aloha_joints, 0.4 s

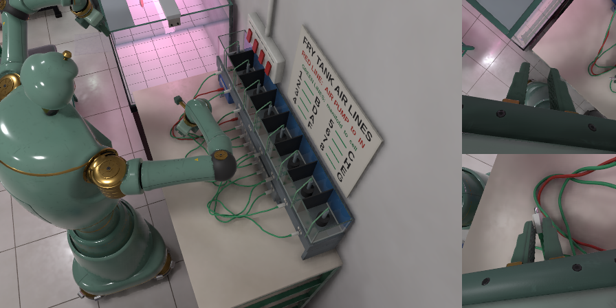R joints 100 47 -106 111 121 -65 -24, 437 -126 93, -7 42 -91, 99 15 0, 12. L joints 122 53 -74 117 150 -134 115, 435 237 383, 35 0 -94, 1 -100 0, 26. Torso joints 317. Base. Camera -122 -835 1351, 41 33 -85, 65 -76 2
[2.126, 0.929, -1.288, 2.034, 2.623, -2.343, 2.014, 0.24, 1.743, 0.819, -1.858, 1.932, 2.105, -1.143, -0.418, 0.11, 0.317, 0.000, 0.000, 0.000]

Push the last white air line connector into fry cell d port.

[2.126, 0.930, -1.287, 2.035, 2.623, -2.343, 2.013, 0.24, 1.861, 0.956, -1.897, 2.051, 1.949, -1.069, 0.071, 0.00, 0.317, 0.000, 0.000, 0.000]
